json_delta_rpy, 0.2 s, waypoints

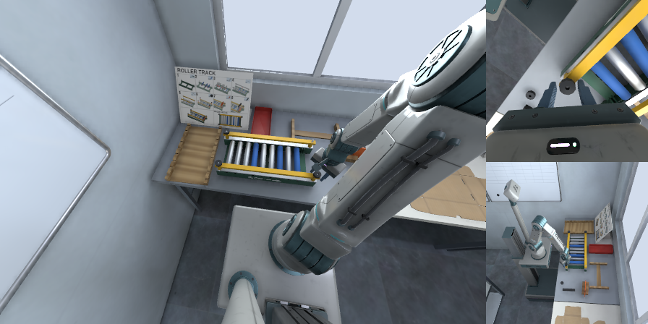R 354 -115 111, 0 -1 -100, 68 73 0, 42. Base. Camera -9 160 732, 52 7 -85, 14 -99 0

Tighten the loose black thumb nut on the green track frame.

{"arm": {"position": {"x": -0.2, "y": 0.3, "z": -0.1}, "rotation": {"roll": 0.1, "pitch": 0.0, "yaw": 6.1}}}
